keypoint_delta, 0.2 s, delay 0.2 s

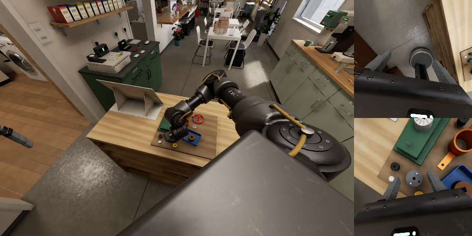R -40 644 405, -23 87 44, 88 0 47, 70. L -542 353 154, 0 100 0, 82 0 57, 110. Head -35 49. Camera 713, 0 76 65, 100 0 0

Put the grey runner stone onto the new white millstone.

R500529500 L500500500
